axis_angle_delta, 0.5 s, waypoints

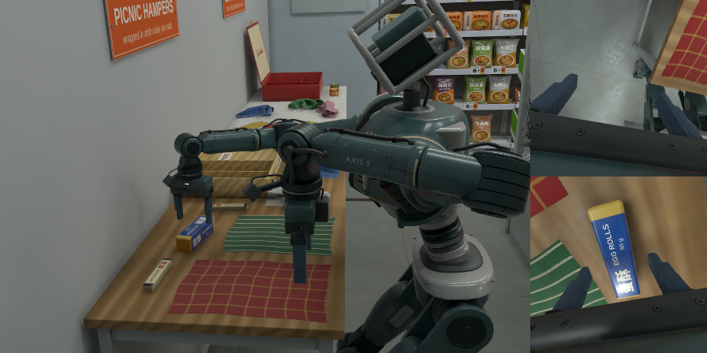R 596 -126 76, 0 0 -100, 97 -22 0, 80. L 247 406 237, 0 0 -100, 0 -100 0, 110. Base. Camera 170 1281 706, 15 -93 -34, -99 -14 -4

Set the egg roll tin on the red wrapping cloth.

right position: 0.0 0.0 -5.0
left position: 0.0 0.0 0.0
base: 0.0 0.0 0.0
